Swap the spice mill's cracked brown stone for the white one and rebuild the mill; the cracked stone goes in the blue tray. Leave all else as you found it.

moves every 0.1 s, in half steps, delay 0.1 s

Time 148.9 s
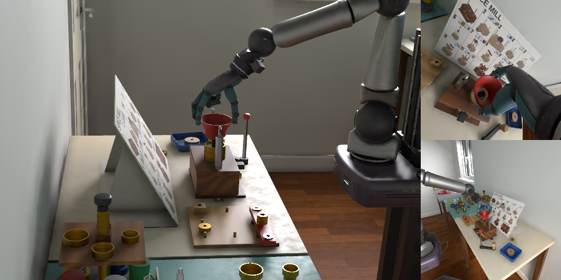C520 R512648694500600500401500487084t515498624i524598625m506596625r490542558l479541553e621565709

Rt500503500m501500500r500500501l500500501
R502504502498500500500t500503500i500498500m500501500r500499502l501499502
R502516502496500500500t500506501i500496501m500499500e494502481
R502524500494500497500t500505501i500497501m500499500
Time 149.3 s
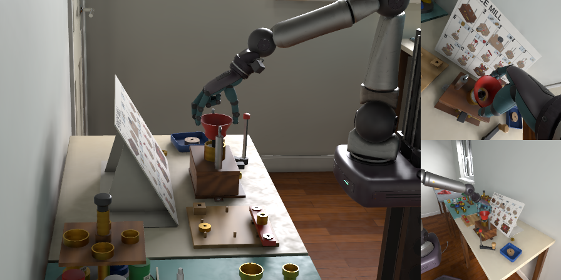C520 R512649694501600500401500486085t515497624i523598625m506597625r490542559l479540554e621565709

R502524500t500503501r500500501
R502518500l500500501
R502514502t500508501i500494501m500497500
R502512502t500514501i499492501m500495500r500500499l500501499
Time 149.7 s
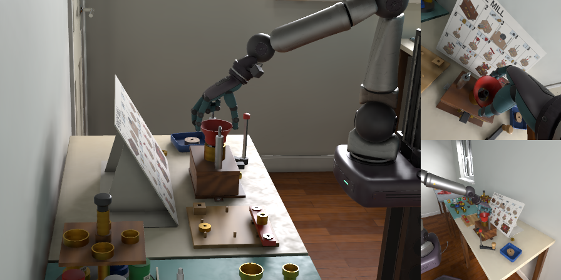C520 R512653694502600498401501486086t515497625i524598626m506597625r490542560l479540555e619565705

R502512502t501520501i499489501m500493500r500501497l500501498
R502510502t501517501i499490501
R502506502t501513501i499493501m500495500r500501497l500501498
R502504502t501509501i499495501m500497500l500501498
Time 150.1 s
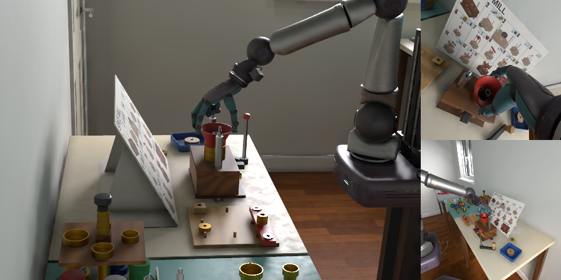C520 R512655694502600498401501486083t515499625i524598625m506596625r490542558l478541553e619565704

Rt500506501i500496501m500498500
R502500502t500504500m500499500l501500500
Rt500503500i500497500r499499501l501499501
Ri499496500m500499500r500499502l501499502
Ri499497500r500499503l500499502
